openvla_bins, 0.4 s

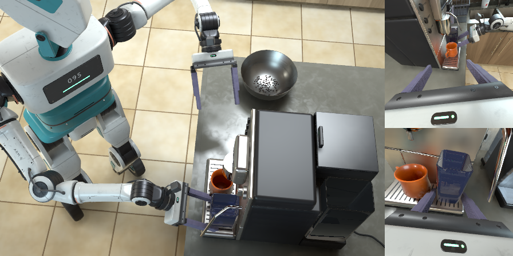R 70 276 1500, 84 33 43, -9 86 -49, 81. L 83 -80 1520, 13 99 10, -99 14 -9, 113. Camera 2421, 1 -49 -87

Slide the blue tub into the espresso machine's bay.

78 116 116 129 127 129 199 128 128 128 128 128 128 225
